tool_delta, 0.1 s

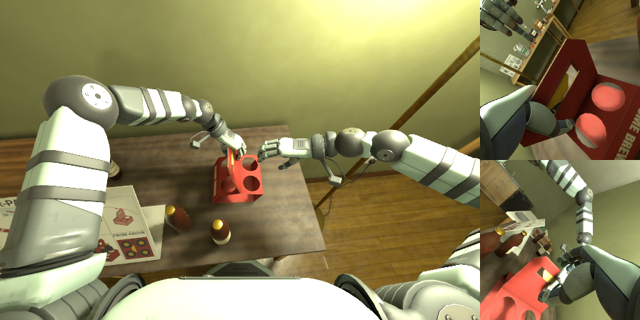R 88 467 289, -50 86 7, -86 -50 10, 60, tips 12 3 105, 18 75 105, 4 76 105, -10 76 102. L -29 578 387, -4 100 1, -97 -4 22, 23, tips 13 -24 105, 18 -60 106, 3 -58 105, -10 -61 102. Base. Head 0 57. Camera 736, 0 84 54, 100 0 0

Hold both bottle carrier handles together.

R500500500t500500500i500500500m500500500r500500500 L500501502497500500477t503474490i499515496m500505498r500506500 B500500500
